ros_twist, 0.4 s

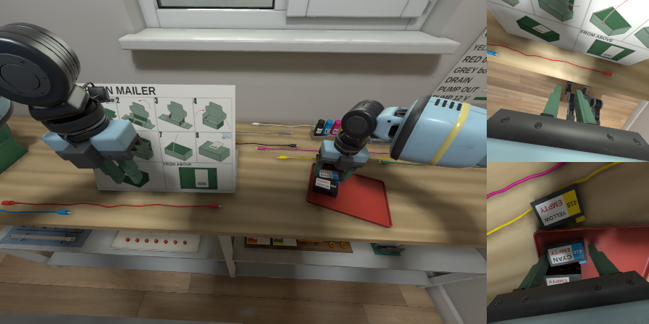R 570 -258 20, -1 -1 -100, -16 -99 1, 76. L 426 246 176, 1 -1 -100, 3 -100 1, 26. Base. Camera 221 3 456, 67 3 -74, 4 -100 0

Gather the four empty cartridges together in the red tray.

right_twist: {linear: {x: 0.000, y: 0.000, z: 0.014}, angular: {x: 0.00, y: 0.00, z: 0.00}}
right_gripper: {position: 0.060}
left_twist: {linear: {x: 0.000, y: 0.000, z: 0.000}, angular: {x: 0.00, y: 0.00, z: 0.00}}
left_gripper: {position: 0.026}
cmd_vel: {linear: {x: 0.000, y: 0.000}, angular: {z: 0.000}}
